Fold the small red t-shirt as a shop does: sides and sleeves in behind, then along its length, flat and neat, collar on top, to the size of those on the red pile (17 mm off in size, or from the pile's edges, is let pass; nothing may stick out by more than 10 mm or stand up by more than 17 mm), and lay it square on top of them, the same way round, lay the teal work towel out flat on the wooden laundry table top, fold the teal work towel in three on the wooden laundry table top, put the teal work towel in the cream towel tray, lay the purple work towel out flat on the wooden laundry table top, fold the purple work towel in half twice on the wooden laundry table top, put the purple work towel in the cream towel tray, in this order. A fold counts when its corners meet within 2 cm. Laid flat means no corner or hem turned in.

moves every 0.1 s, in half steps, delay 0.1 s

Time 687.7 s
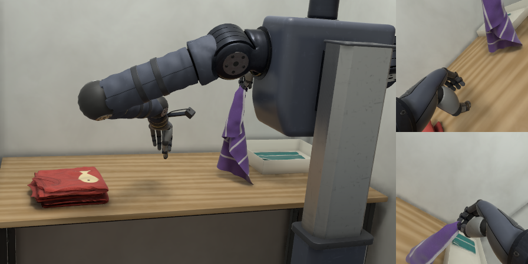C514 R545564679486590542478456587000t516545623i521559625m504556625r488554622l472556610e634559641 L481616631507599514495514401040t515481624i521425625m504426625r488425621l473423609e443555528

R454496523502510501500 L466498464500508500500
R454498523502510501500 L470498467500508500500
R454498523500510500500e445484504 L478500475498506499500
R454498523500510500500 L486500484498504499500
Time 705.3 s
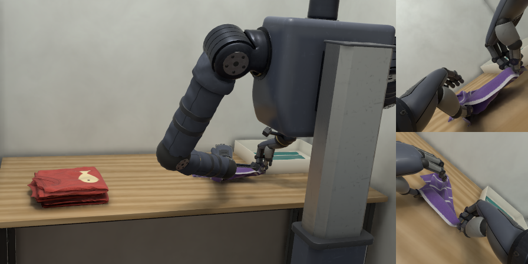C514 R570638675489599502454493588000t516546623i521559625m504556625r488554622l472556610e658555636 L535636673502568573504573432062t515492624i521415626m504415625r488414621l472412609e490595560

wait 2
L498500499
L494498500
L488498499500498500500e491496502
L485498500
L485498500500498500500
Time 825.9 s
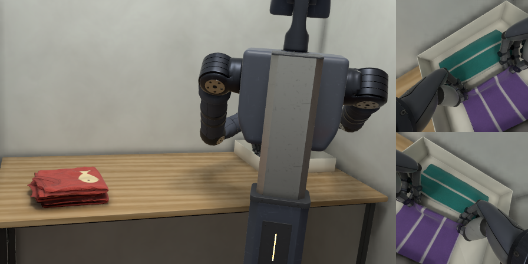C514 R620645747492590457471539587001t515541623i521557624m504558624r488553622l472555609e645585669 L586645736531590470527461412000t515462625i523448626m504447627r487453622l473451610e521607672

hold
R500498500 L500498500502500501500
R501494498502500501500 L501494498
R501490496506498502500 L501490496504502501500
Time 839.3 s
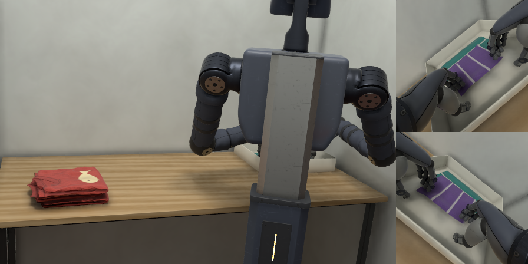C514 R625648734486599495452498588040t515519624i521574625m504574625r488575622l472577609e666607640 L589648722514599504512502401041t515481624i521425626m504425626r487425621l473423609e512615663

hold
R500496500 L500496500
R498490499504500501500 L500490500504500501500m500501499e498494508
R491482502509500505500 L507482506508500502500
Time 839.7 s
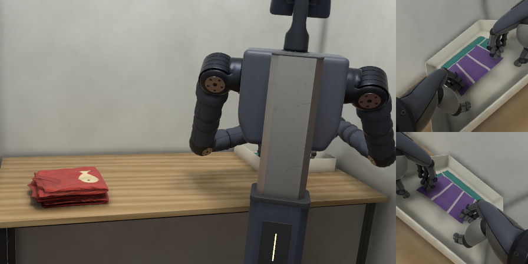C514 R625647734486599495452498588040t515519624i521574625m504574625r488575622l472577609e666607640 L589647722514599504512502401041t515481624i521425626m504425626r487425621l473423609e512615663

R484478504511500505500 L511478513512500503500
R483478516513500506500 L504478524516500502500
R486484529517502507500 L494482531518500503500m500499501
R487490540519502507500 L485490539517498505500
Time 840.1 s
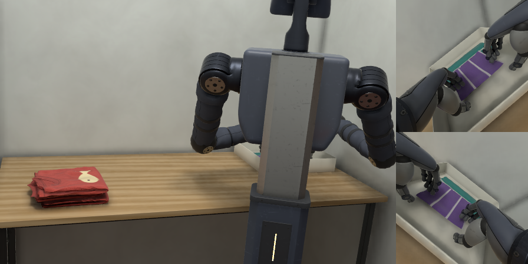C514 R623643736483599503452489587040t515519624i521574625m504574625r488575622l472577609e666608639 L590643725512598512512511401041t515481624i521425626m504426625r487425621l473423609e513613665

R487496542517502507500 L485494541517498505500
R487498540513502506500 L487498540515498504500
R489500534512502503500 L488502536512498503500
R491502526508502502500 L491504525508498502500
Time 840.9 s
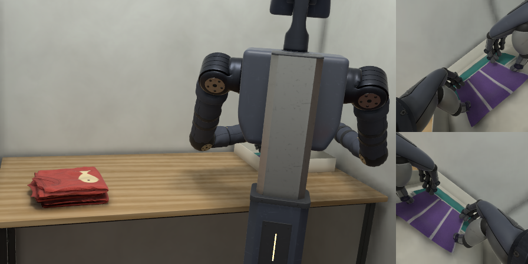C514 R619642749478596519455473585040t515519624i521574625m504574625r488575622l472577609e660608643 L586642739507596529513528405041t515481624i521425626m504425626r487425621l473423609e512611667

hold
L500500500
R499506498503500503500 L499506496504500501500
R499512496507500504500 L500512494508500500500
R501514496505500504500 L500514494508500500500
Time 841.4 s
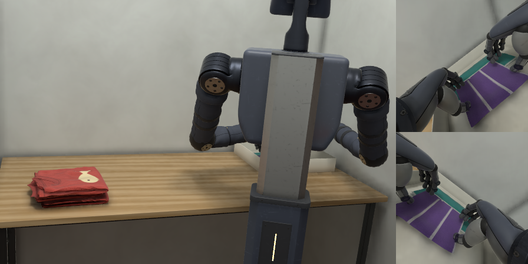C514 R618643749476595521456471585040t515519624i521574625m504574625r488575622l472577609e659609642 L586643738507595530513529405041t515481624i521425626m504425626r487425621l473423609e512612666

R501512498505500504500 L501514496
R498512499 L501512498502500501500
R500510500 L501510498e497498503
R500506500 L500508500
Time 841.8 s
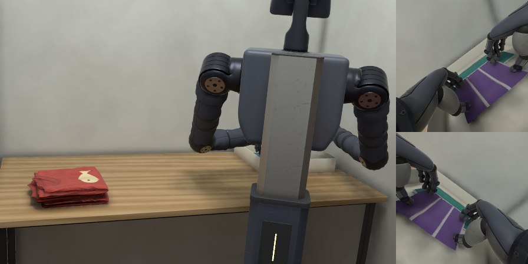C514 R618646748475594524456467584040t515519624i521574625m504574625r488575622l472577609e659610640 L586646738507594533513532406041t515481624i521425626m504425626r487425621l473423609e511613665

hold
R500504500
Rt500499500
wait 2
L500504500t501501501
R501502498498500499500t500498500 L501504498
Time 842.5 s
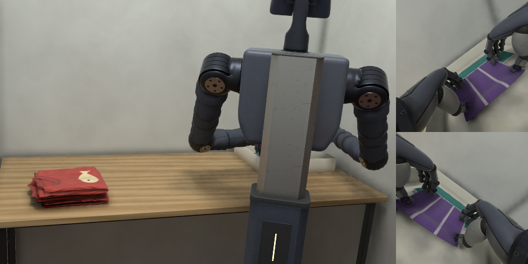C514 R618646748475594524456467584039t515520624i521574625m504574625r488575622l472577609e659610640 L586646738507594533513532406040t515480624i521425626m504425626r487425621l473423609e511612666

R502504494 L502506494
R503504490498500499500 L503506490498500499500t501502500
R505502489496500499500t500497501 L504504486496500499500t501504500
R506502487497500497500 L504504486494502498500
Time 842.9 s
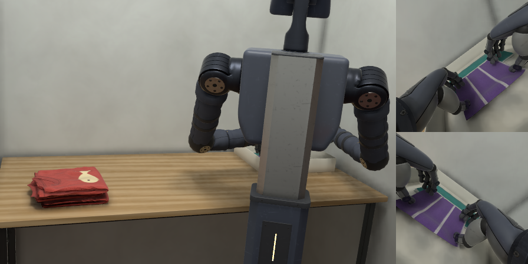C514 R619646747475594522456469584038t515521624i521574625m504574625r488575622l472577609e660610640 L586646736507594533513532406037t515477624i521425626m504425626r487425621l473423609e511613665

R504502485497500497500t500496501 L506504485
R504504485496500499500 L504504485496500501500t500505501
R504504485496500499500 L504504485496500501500
R506504485494500498500t499496500 L506506485494500498500t500505501
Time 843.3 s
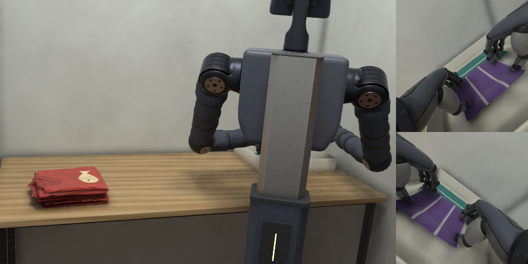C514 R620646743477595519456472585039t515520625i521574625m504574625r488575622l472577609e662611637 L587646733508595529513528405039t516480625i521425626m504425626r487425621l473423609e511614664

R506504485494498498500 L506506485494500498500t500505500
R504504485494498498500 L506506485494500498500
R506504487494500498500 L504506485494500498500t499506500
R506504487494500498500 L504506485494500500500
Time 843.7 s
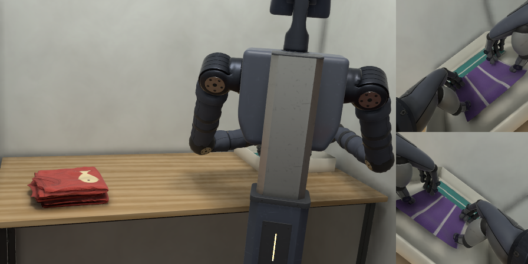C514 R621647740478596516455476586040t515519624i521574625m504574625r488575622l472577609e663611636 L588647730509596526513525404040t516480624i521425626m504425626r487425621l473423609e512614663

R504504485494500498500 L506506485494502500500
R504504485495498496500 L506506485494502498500
R504504485495498496500 L504506485492500498500
R504504486494500498500 L504506486492500498500
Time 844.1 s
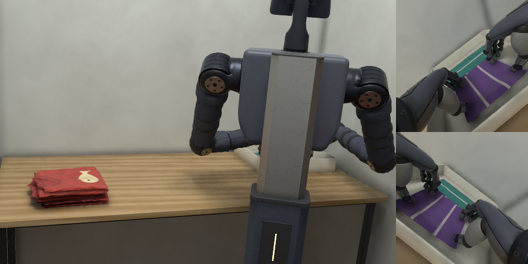C514 R622647737480597511454480587040t515519624i521574625m504574625r488575622l472577609e665611635 L589647726510597521513520403041t515481624i521425626m504425626r487425621l473423609e512615662

R506504487494500498500t500497500 L506506487
R505504489 L503506488496500501500
R502504492496500499500 L503506490496500501500
Rt500498501
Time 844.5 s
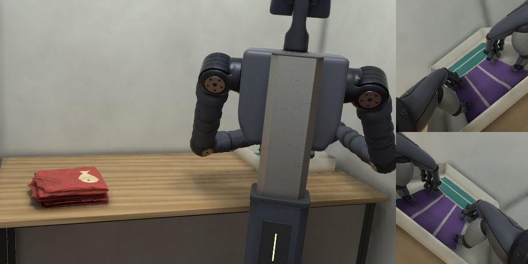C514 R623647734481598509454483587040t515519624i521574625m504574625r488575622l472577609e666611634 L590647724511598518513517402041t515481624i521425626m504425626r487425621l473423609e513615662

hold
L501506498
R500504500
hold
Rt501499500 L501504498t500503501
R500498500 L501500498
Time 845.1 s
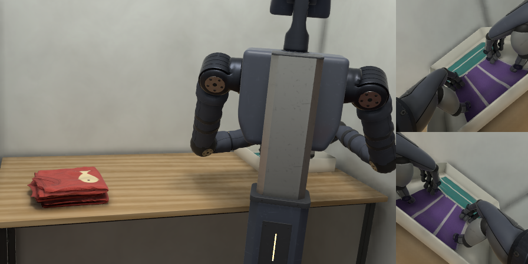C514 R623647734481598507454484587040t515519625i521574625m504574625r488575622l472577609e666610634 L590647724511598517513516402041t515481624i521425626m504425626r487425621l473423609e513615662

R500492500 L500492500
R499482502 L500484500
R499472502t499500500 L499474502t500501500
R497462503t499501500 L499464502t500498500e498488516
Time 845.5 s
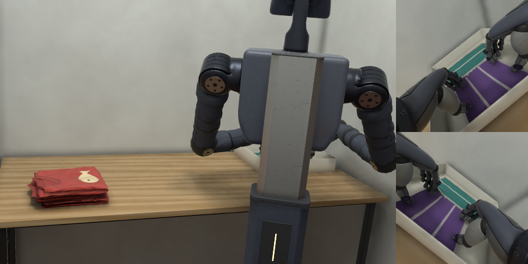C514 R623644734481598507454484587041t516518625i521574625m504574625r488575622l472577609e667610635 L590644724511598517513516402044t515484625i521425626m504425626r487425621l473423609e513615663

R497456503 L499456504t500497500
R499452504 L499452504t500497500
R501450502 L500450500t500498500
R503452497 L501452498t500499499
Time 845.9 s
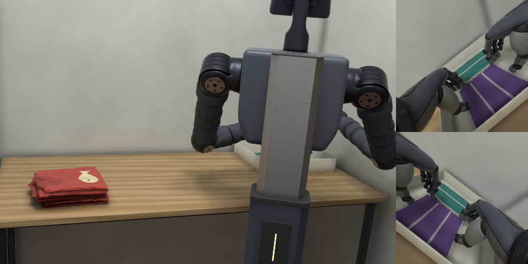C514 R622634735481598508454484587040t515519625i521574625m504574625r488575622l472577609e668607637 L590634725511598517513516402041t515481625i521425626m504425626r487425621l473423609e514612666

R502458494 L502460494
R499476496 L502476494
hold
hold
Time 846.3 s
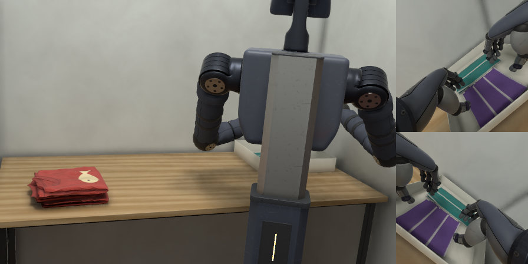C514 R623628734481598508454484587040t515519625i521574625m504574625r488575622l472577609e669606638 L590628724511598517513516402040t515481624i521425626m504425626r487425621l473423609e515611667

R500500500
Rt500497500i500504500m500504500r500504500l500503500 Lt500504500i500496500m500496500r500496500l500496500
R499498496t500488500i500513500m500512500r500512500l500512500 L498500499500502500500t500513500i500488500m500488500r500487500l500488500
R498498493500502500500t500480500i500520500m500520500r500518500l500518497 L495498496t500520500i500480500m500480500r500482501l500482497
R497496487502506501500t500475499i500524500m500524500r500520500l500519494 L490496491500504500500t500524500i500479500m500476500r500477500l500480494
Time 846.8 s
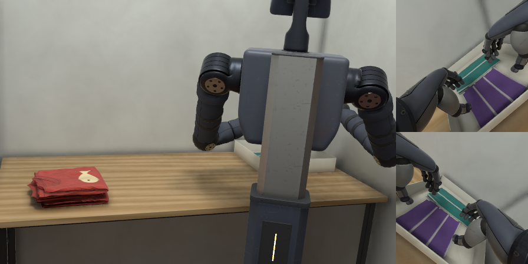C514 R622628733481598508454484588063t515508625i521586626m504586626r487586622l472590609e670606637 L590628724511598517512516402064t515492625i521413626m504413626r487413622l472411609e514611667

R496496478502508499500t500480498m500520500r500518500l500514493 L487494486502508501500t500520498i500481498m500480499r500480500l500485494
R495494472502510499500i500509499 L483494485502510501500r500487499
R494492469500512500500i500504499r500508499 L482494483502510501500t500504499l500497498
R494492469500512500500 L480492482502510501500
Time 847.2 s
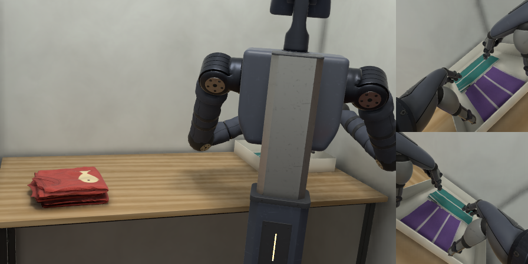C514 R621627728482598511461483591096t515489623i521604625m504606626r487605622l473601604e671608632 L587627720511598518505517402096t515511623i521394624m504394625r487394622l472397603e509612666

R494494469502512499500r500502500 L480492482502510501500
R494492469502512499500 L480492482502510501500e467494499
R494492469502512501500 L480494482499510502500
R494494469502512501500 L482494483499510502500
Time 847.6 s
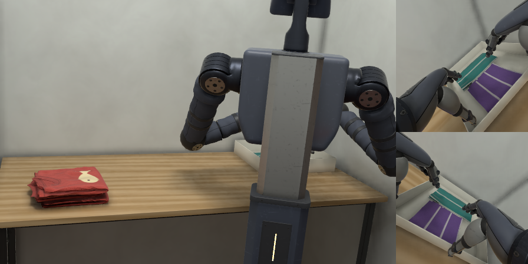C514 R620625721483598514469482593096t515488623i521605625m504606626r487607622l473601604e671611626 L582625716512598518498518402096t515512623i521394624m504394625r487393622l473399604e502611665

R494494469500512500500 L482492483502510501500
R494492469500510500500 L480492482502510501500
R494492469502510499500 L480492482502510501500
R494492469502512499500 L480492482502510501500
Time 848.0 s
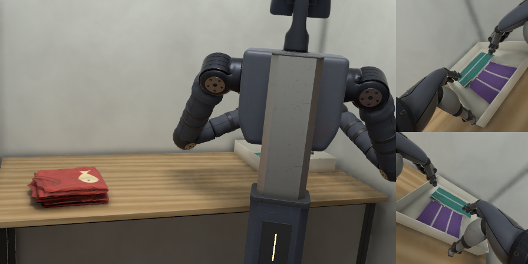C514 R619623715485597517477480595096t515488623i521605625m504606626r487607622l473601604e670614621 L578623713513597518490520402096t515512623i521394624m504394625r487393622l473399604e495610664

R494494469500512500500 L482494483502508501500
R495494472500510500500 L483494485500508500500
R496494476502510499500 L485494486500508500500
R496496484 L490496491502506501500
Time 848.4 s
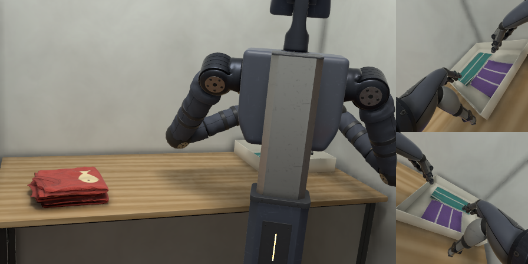C514 R618622709487597519486479597096t515488623i521605625m504606626r487607622l473601604e669616617 L575622709514597518484521403096t515512623i521394624m504394625r487393622l473399604e489609662

R496498491500504500500 L493498494
R499500496
hold
hold
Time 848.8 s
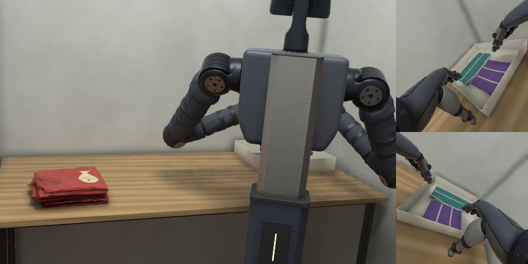C514 R618622708487597519487479597096t515488623i521605625m504606626r487607622l473601604e668617616 L574622709514597519483521404096t515512623i521394624m504394625r487393622l473399604e488609661

B496500500
B486500500
B472500501
B458500503
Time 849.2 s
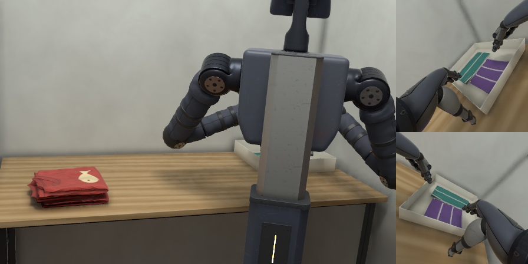C514 R617622703487597519488480597096t515488623i521605625m504606626r487607622l473601604e667617610 L574622704514597518482521404096t515512623i521394624m504394625r487393622l473399604e487609656

B448500503
B442500502
B441500502
B445499502
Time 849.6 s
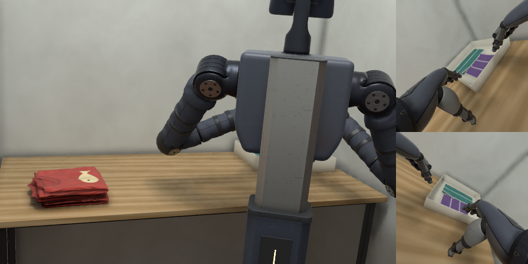C514 R613622678487597519487479597096t515488623i521605625m504606626r487607622l473601604e663617586 L569622679514597519483521404096t515512623i521394624m504394625r487393622l473399604e483609632

B453499501
B464500499
B478500498
hold
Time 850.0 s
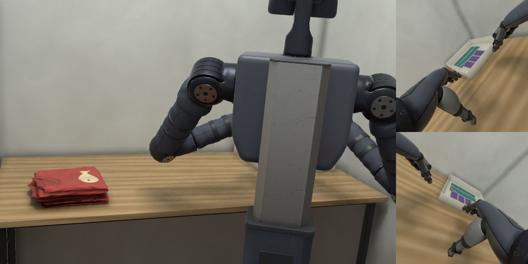C514 R610621662487597520487479597096t515488623i521605625m504606626r487607622l473601604e661617573 L566621663514597519483522404096t515512623i521394624m504394625r487393622l473399604e480609618

hold
hold
hold
hold
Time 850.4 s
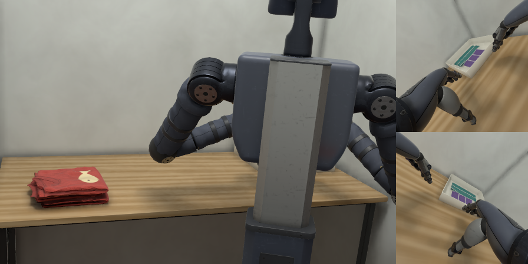C514 R609622663487597519487479597096t515488623i521605625m504606626r487607622l473601604e660617571 L566622664514597519483521404096t515512623i521394624m504394625r487393622l473399604e480609616

hold
hold
hold
hold
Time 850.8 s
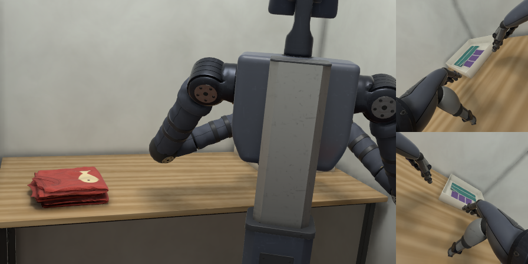C514 R610622663487597519487479597096t515488623i521605625m504606626r487607622l473601604e660617571 L566622664514597519483521404096t515512623i521394624m504394625r487393622l473399604e480609616

hold
hold
hold
hold
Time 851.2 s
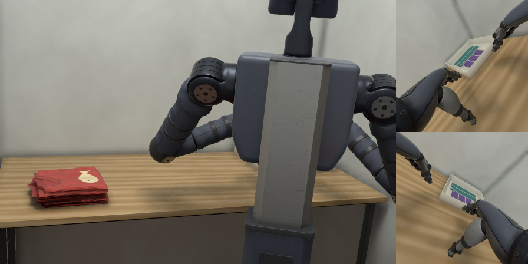C514 R610622662487597519487479597096t515488623i521605625m504606626r487607622l473601604e660617571 L566622663514597519483521404096t515512623i521394624m504394625r487393622l473399604e480609616

hold
hold
hold
hold
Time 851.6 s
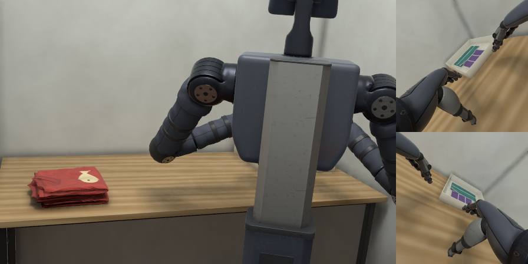C514 R610622662487597519487479597096t515488623i521605625m504606626r487607622l473601604e660617571 L566622663514597519483521404096t515512623i521394624m504394625r487393622l473399604e480609616

hold
hold
hold
hold
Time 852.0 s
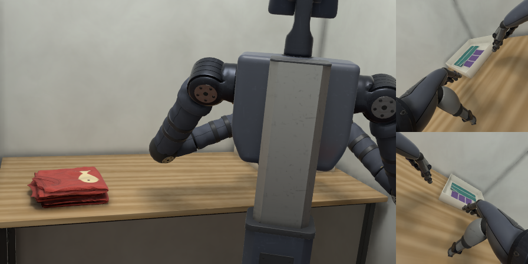C514 R610622663487597519487479597096t515488623i521605625m504606626r487607622l473601604e660617571 L566622663514597519483521404096t515512623i521394624m504394625r487393622l473399604e480609616

done
